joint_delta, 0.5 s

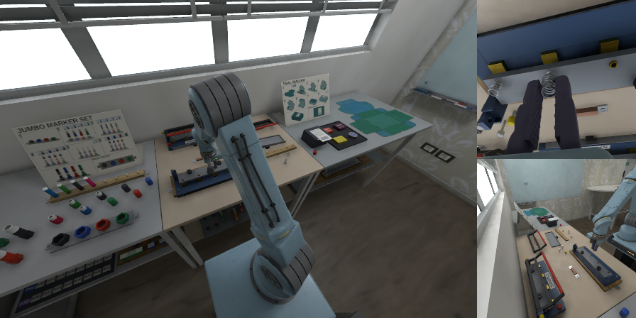R joints -20 31 -14 112 -2 45 -11, 522 72 102, 0 -1 -100, 1 100 -1, 14. Torso joints 531. Head -23 46. Camera 14 152 670, 64 -28 -72, -40 -92 0

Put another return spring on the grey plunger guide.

R430561500428515516560496 E500500
